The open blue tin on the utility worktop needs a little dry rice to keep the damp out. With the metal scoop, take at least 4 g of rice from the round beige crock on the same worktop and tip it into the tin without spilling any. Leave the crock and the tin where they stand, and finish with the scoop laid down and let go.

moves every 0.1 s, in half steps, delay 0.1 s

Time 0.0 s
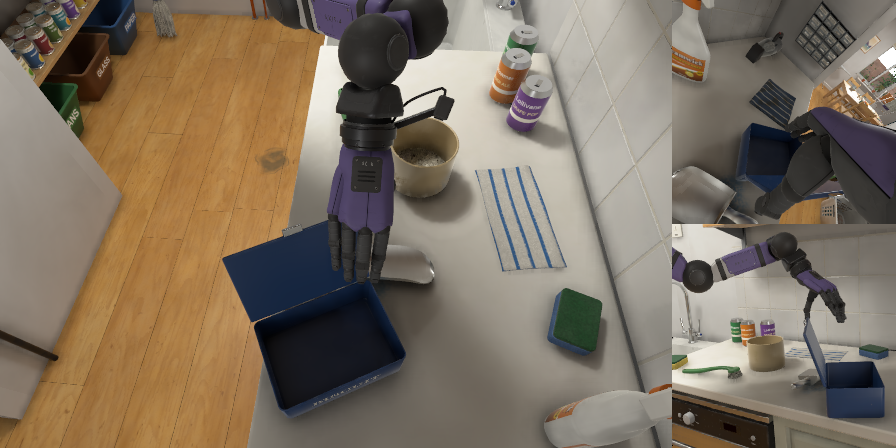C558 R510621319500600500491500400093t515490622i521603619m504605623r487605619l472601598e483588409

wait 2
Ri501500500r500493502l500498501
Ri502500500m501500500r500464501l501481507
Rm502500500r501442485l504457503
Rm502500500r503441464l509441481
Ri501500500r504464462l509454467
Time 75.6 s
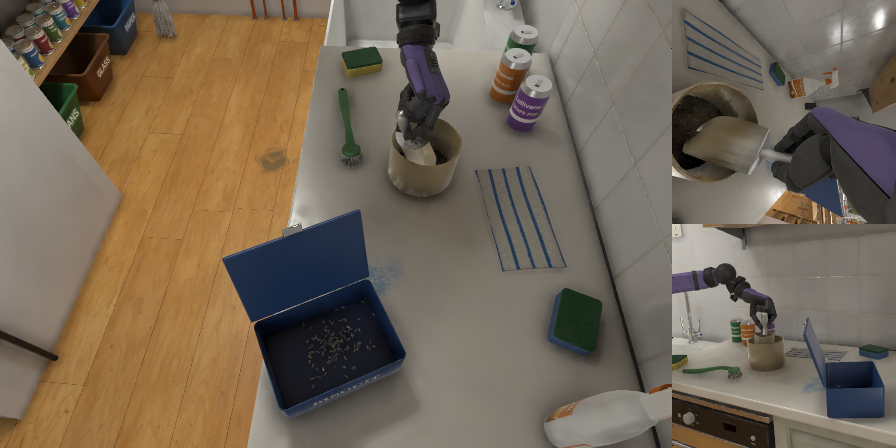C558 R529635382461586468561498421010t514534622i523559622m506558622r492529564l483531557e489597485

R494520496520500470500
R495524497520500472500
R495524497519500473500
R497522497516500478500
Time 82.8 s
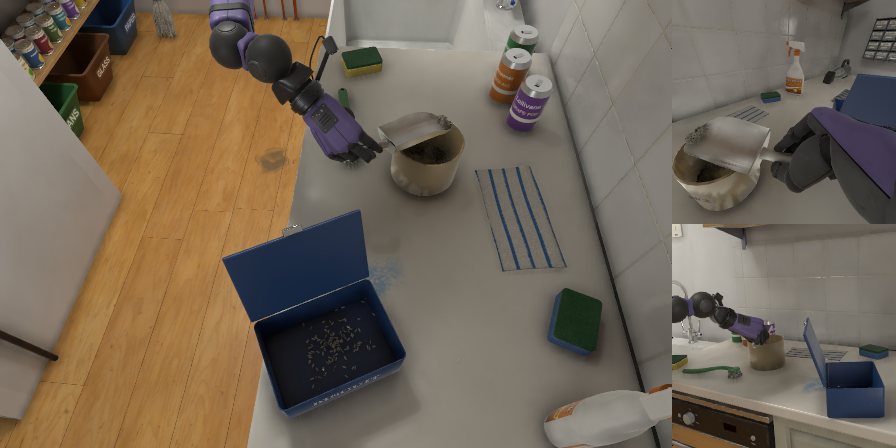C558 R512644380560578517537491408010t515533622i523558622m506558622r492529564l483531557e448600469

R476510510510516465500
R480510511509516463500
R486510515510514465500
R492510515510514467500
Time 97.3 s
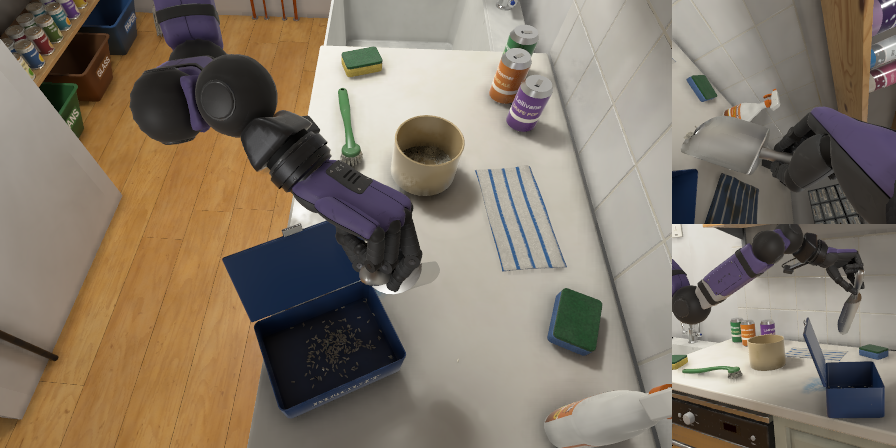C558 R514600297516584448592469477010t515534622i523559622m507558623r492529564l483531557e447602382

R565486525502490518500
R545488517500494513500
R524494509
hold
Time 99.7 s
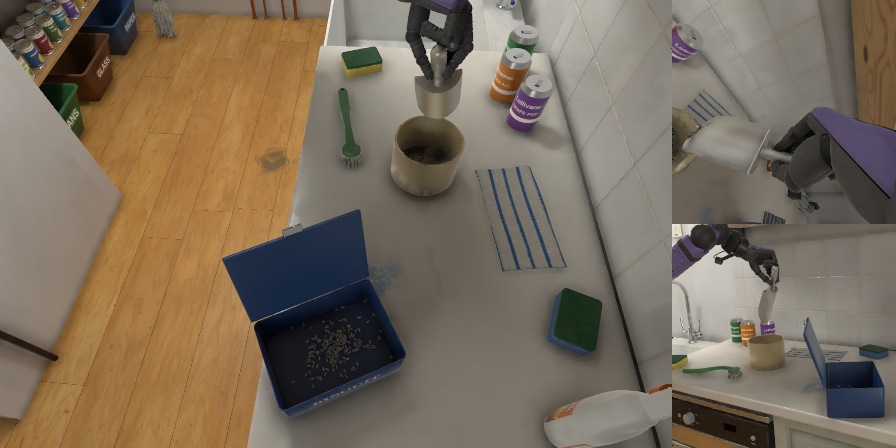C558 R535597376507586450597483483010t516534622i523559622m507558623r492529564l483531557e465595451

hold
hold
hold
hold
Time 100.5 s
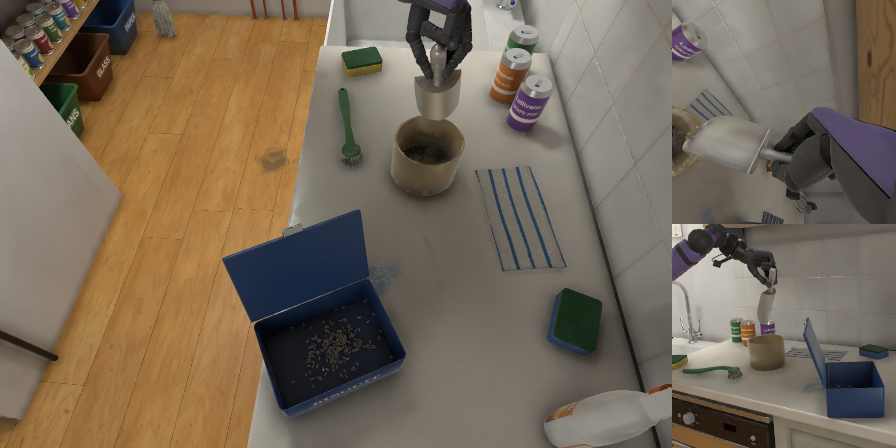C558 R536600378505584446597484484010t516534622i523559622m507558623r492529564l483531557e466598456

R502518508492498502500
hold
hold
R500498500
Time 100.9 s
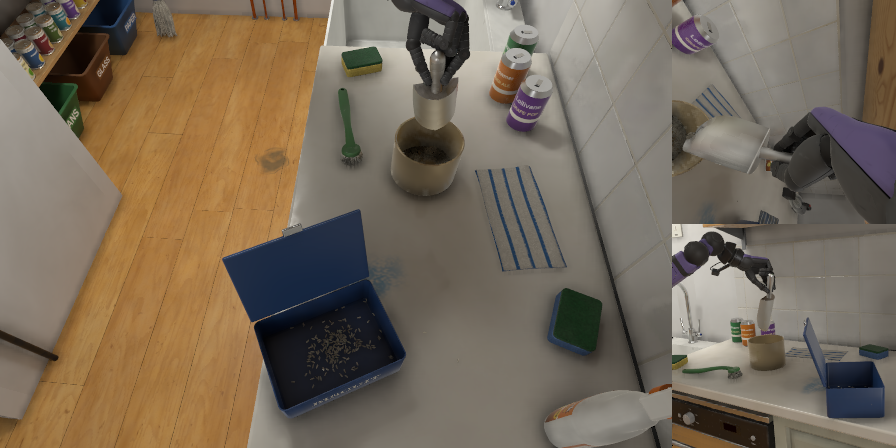C558 R536604379504581442598485486010t516534622i523559622m507558623r492529564l483531557e465604462

hold
hold
hold
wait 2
R501510504497506503500
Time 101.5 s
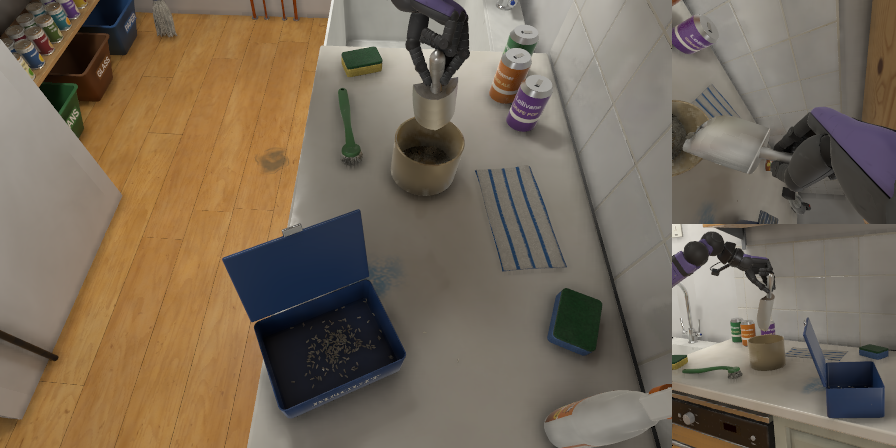C558 R536604379504581442598485486010t516534622i523559622m507558623r492529564l483531557e465604462

R503522510492512507500
R504532518492512507500
R501530516490512508500
R500528513490512508500
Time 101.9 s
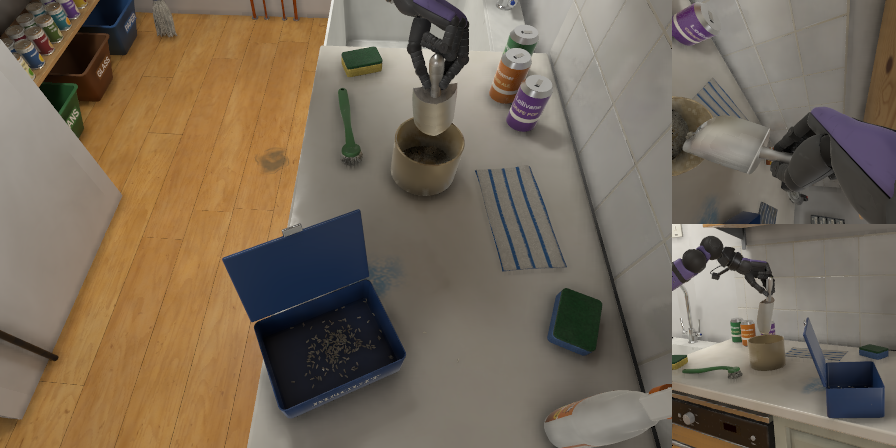C558 R537607381498579439597487480010t516534622i523559622m507558623r492529564l483531557e467609470

R501530516490512508500
R500532513490514508500
R501538515490516509500
R499542515489518510500
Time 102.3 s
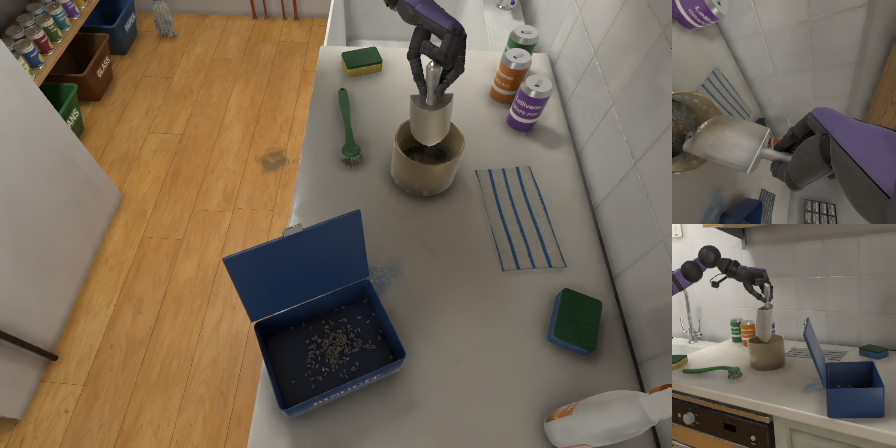C558 R537613383489575434596490473010t516534622i523559622m507558623r492529564l483531557e470614481

R499546515489522510500
R497554518489528512500
R495556516489528512500
R494554515490522509500
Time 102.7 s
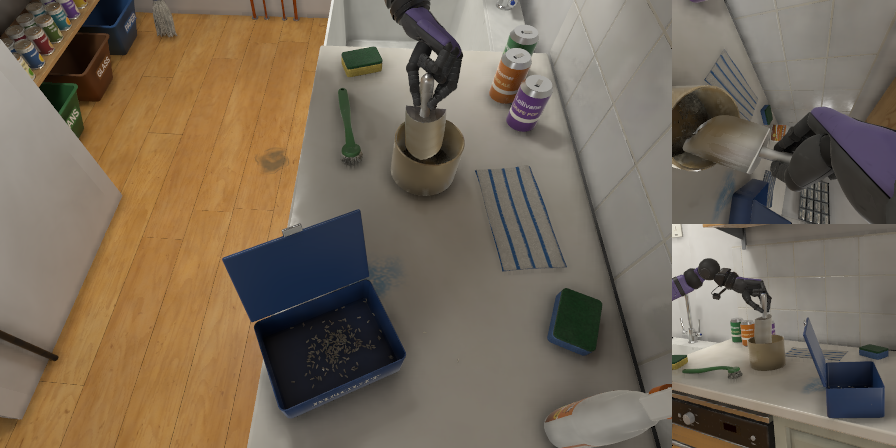C558 R536622386474569432591494459010t516534622i523559622m507558623r492529564l483531557e475614488

R496546508497514505500
R503530503506504498500
R508514498514496491500
R508508493522490489500
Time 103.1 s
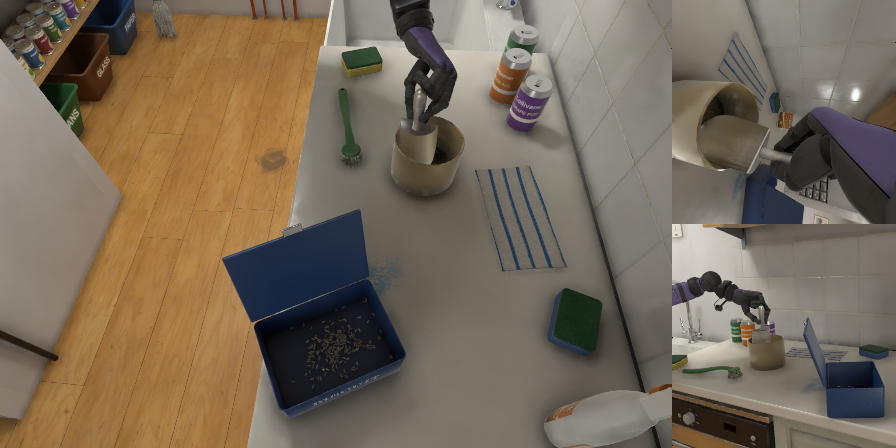C558 R535632388464566434586496450010t516534622i523559622m507558623r492529564l483531557e477615491

R508504485525488486500
R506504479527486485500
R501506479527486487500
R501508477527488487500
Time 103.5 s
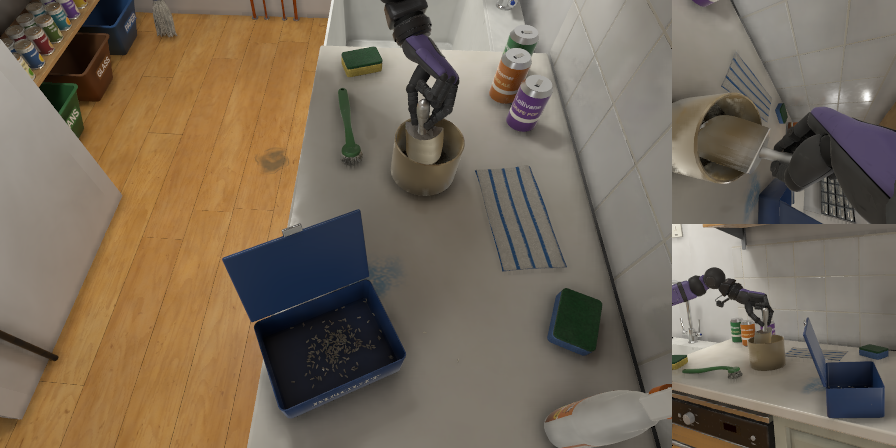C558 R537634386476579444590496456010t516534622i523559622m507558623r492529564l483531557e474614486

R502506480522488489500
R504486492505492496500
R511464507487494504500
R514462510473496509500
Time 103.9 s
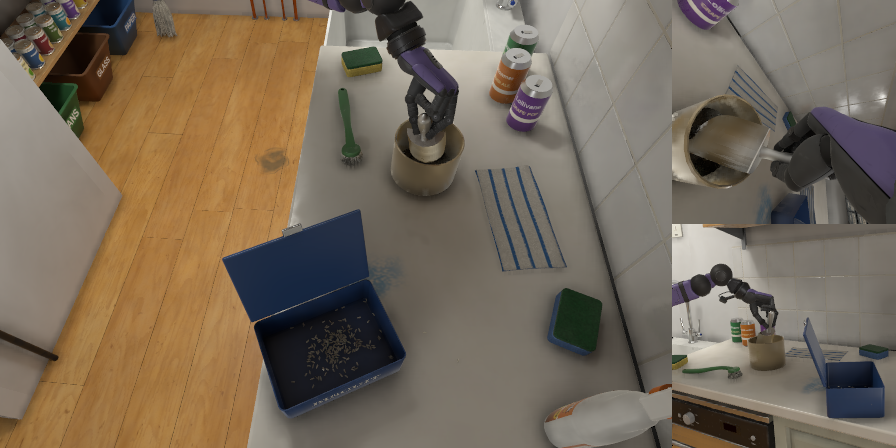C558 R537634382484587453592496462010t516534622i523559622m507558623r492529564l483531557e470612479

R507478502466500513500
R502494499465502516500
R502500499467500515500
R499512498474500511500
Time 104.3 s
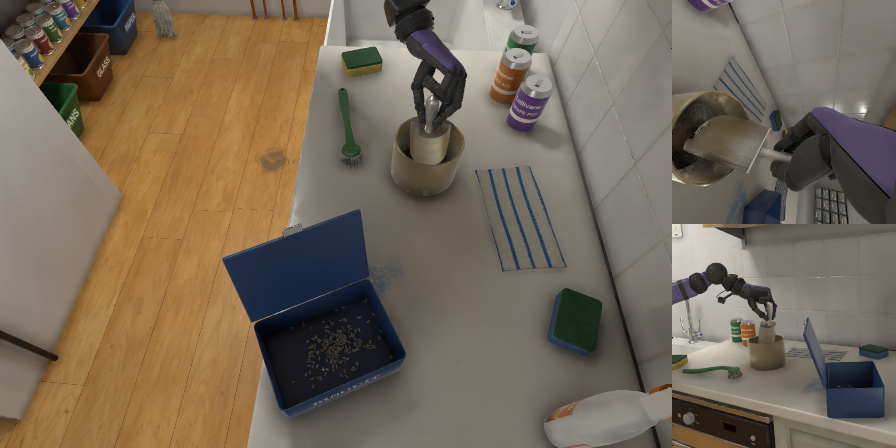C558 R539628383479573435593496464010t516534622i523559622m507558623r492529564l483531557e474614485

R499522498485500507500
R498522494500500500500
R496514489511500494500
R492508482522500491500
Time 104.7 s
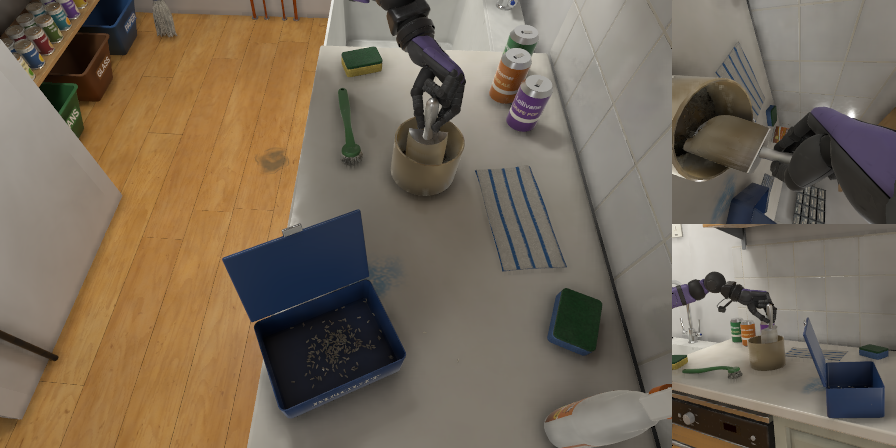C558 R539632382475565428594496465010t516534622i523559622m507558623r492529564l483531557e473615487

R494504481528500489500
R491504480532500488500
R493508484532500488500
R492510482531500486500
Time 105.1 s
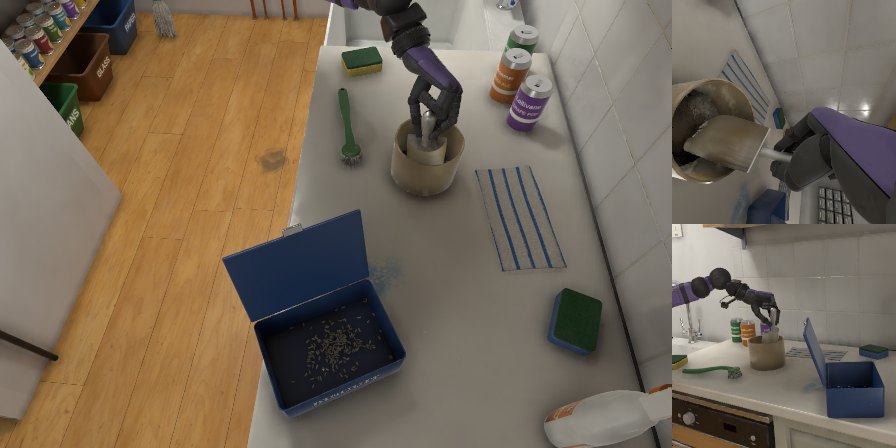C558 R538633379481578441593496464010t516534622i523559622m507558623r492529564l483531557e472613481

R493514485531500486500
R495518491532500488500
R499522496532500488500t502521491i499492498
R499524496532500488500
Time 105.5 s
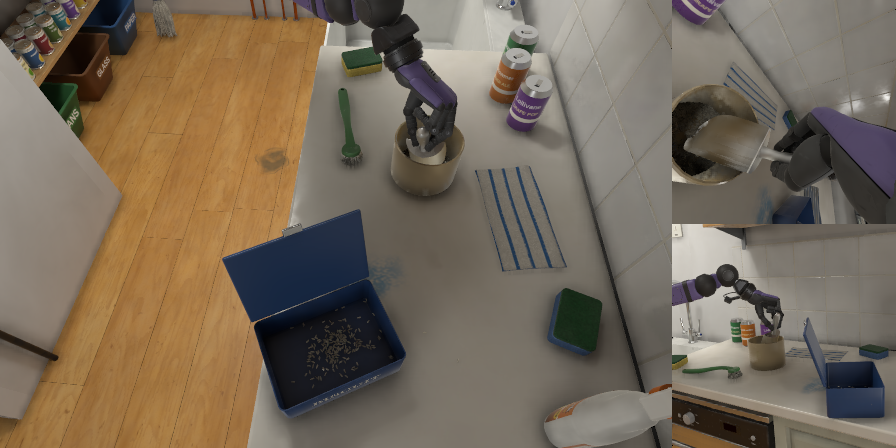C558 R536637377488591459593495463010t516534622i523559622m507558623r492529564l483531557e469609471

R496526495530500488500
R498522494524500490500
R499518498518498492500
hold
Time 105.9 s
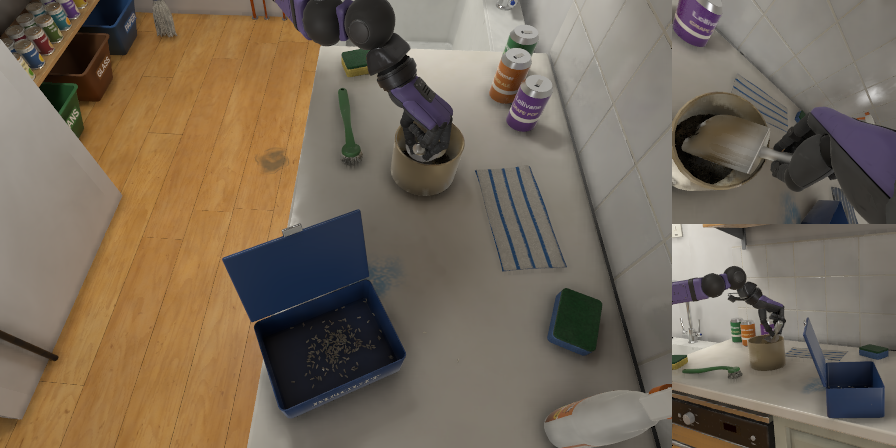C558 R536642376496598479592496461010t515534622i524559622m507558623r492529564l483531557e467602461

R500504500
hold
hold
Rm499490495
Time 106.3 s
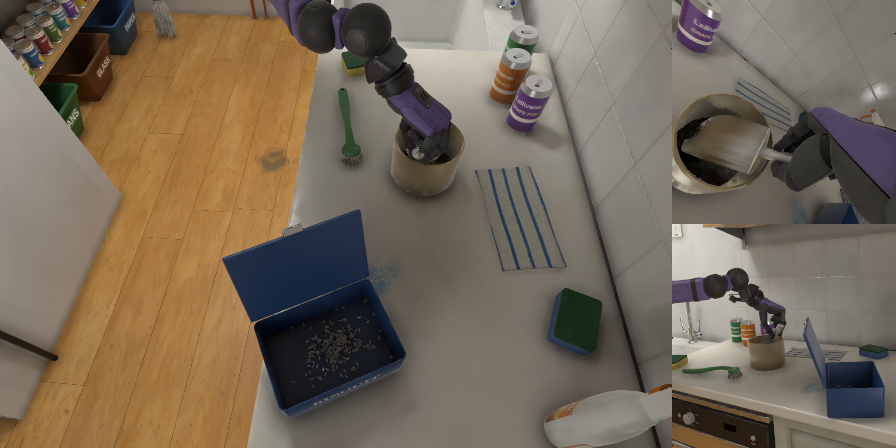C558 R536643376498598482592495462010t515534622i524559622m507558623r492529564l483531557e466601459

hold
hold
hold
hold
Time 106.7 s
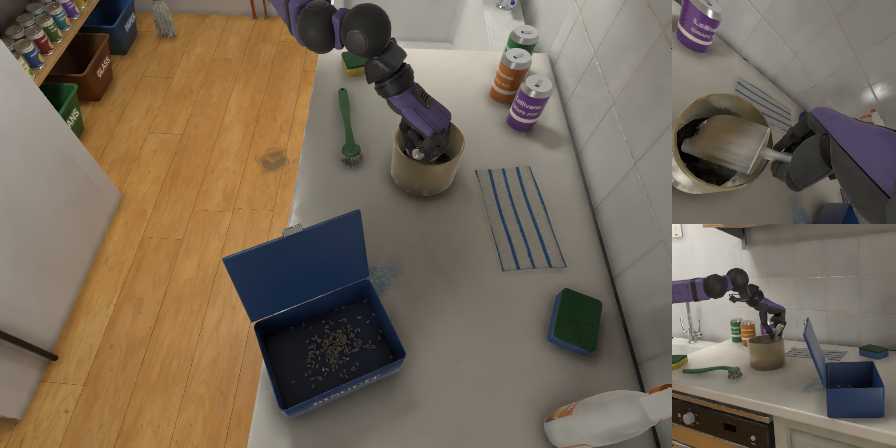C558 R536643376498598482592495462010t515534622i524559622m507558623r492529564l483531557e466601459

hold
hold
hold
hold
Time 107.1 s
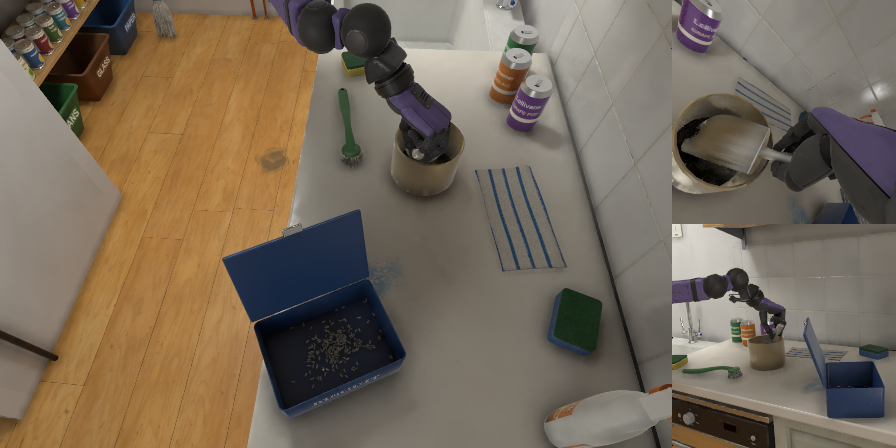C558 R536643376498598482592495462010t515534622i524559622m507558623r492529564l483531557e466601459

hold
hold
hold
hold
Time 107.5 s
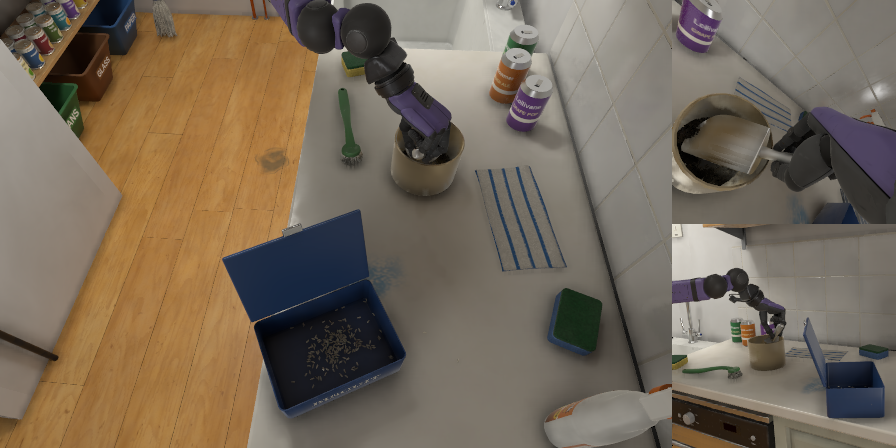C558 R536643376498598482592495462010t515534622i524559622m507558623r492529564l483531557e466601459

hold
hold
hold
hold
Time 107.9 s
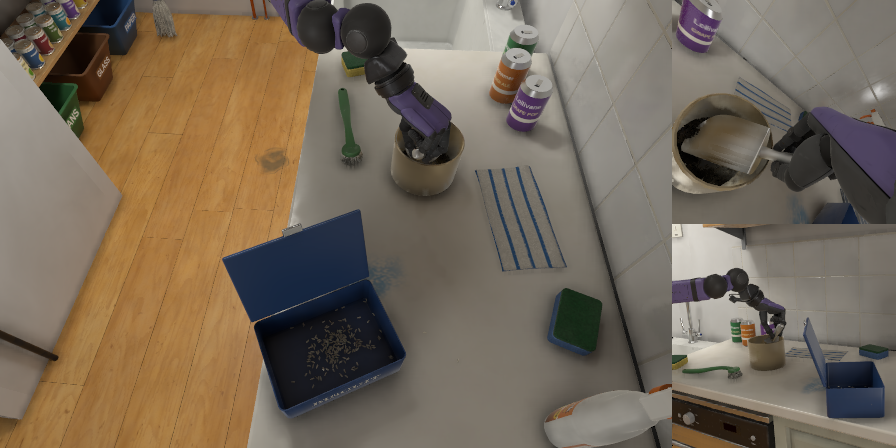C558 R536643376498598482592495462010t515534622i524559622m507558623r492529564l483531557e466601459

hold
hold
hold
hold
